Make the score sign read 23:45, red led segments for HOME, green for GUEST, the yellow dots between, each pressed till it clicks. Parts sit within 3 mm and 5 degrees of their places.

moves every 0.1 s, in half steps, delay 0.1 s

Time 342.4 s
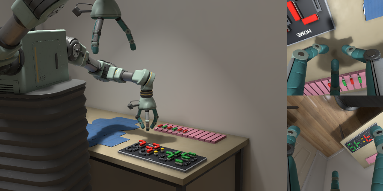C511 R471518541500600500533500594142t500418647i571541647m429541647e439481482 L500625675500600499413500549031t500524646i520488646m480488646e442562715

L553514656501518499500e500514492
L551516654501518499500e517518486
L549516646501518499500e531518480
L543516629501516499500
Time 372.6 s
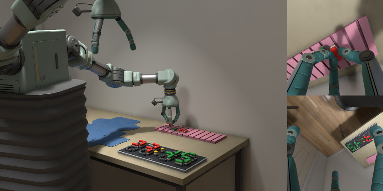C511 R471518541500600500533500594142t500418647i571541647m429541647e439480482 L529631710500600500423500564005t500514645i504493643m495493643e458568703

L497496497
hold
L497496497
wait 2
L487484484500508500500
L475472466500520500500
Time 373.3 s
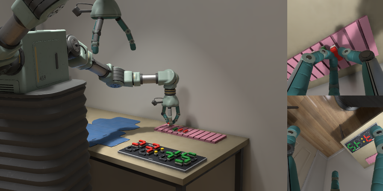C511 R471518541500600500533500594142t500418647i571541647m429541647e439480482 L529631709500600500424500564005t500514645i504493643m495493643e458568703

L451468433501540499500
L430472403500558500500e447494532
L413482378500572500500e445500529
L405490366499578501500e453508518
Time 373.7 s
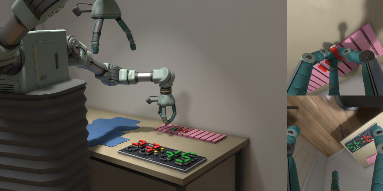C511 R471518541500600500533500594142t500418647i571541647m429541647e439480482 L522627699500600500440500580005t500514645i504493643m495493643e452566708

L403496362500582500500e463510511
L403498362499582501500e475514503
L403498362499582501500e487518496
L403498362499582501500e497526486
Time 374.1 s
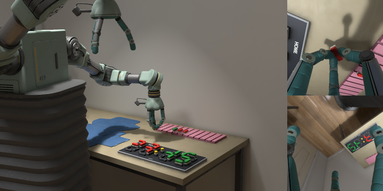C511 R471518541500600500533500594142t500418647i571541647m429541647e439480482 L506627676500600500481500598005t500514645i504493643m495493643e445567711

L402498361499582501500e507532479
L403496362500582500500e517540466
L403496362500582500500e527546456
L406498368500580500500e533554445
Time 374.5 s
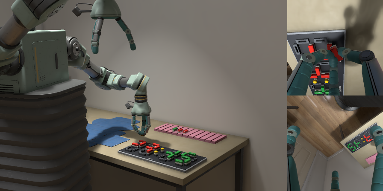C511 R471518541500600500533500594142t500418647i571541647m429541647e439480482 L491627654500600500528500596005t500514645i504493643m495493643e445571708

L419502383499570501500e530554442
L434508408499556501500e523552444
L458512440499534501500e512538460
L476512467499518501500e503526475
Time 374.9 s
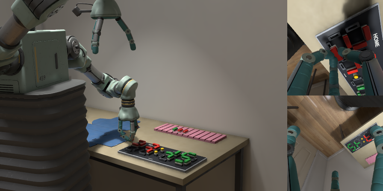C511 R471518541500600500533500594142t500418647i571541647m429541647e439480482 L478628636500600500562500579005t500514645i504493643m495493643e450580700

L490508490
hold
L497500500
hold
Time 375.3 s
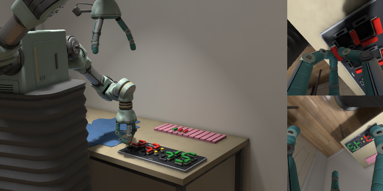C511 R471518541500600500533500594142t500418647i571541647m429541647e440480482 L476629633499600500566501575005t500514645i504493643m495493643e449583697

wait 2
L499506499
L499516499
L497522497
L496522499
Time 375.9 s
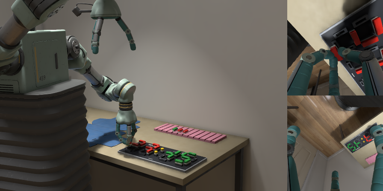C511 R471518541500600500533500594142t500418647i571541647m429541647e440480482 L476630633499600500566501575005t500514645i504493643m495493643e449584697

L497518497
L497514500501500499500
L499512499
L497510500
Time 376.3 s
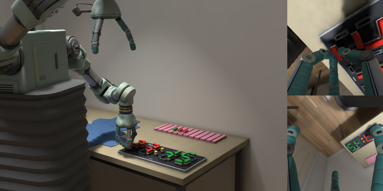C511 R471518541500600500533500594142t500418647i571541647m429541647e440480482 L476634633499600500566501575005t500514645i504493643m495493643e446586696

hold
hold
hold
L497508497
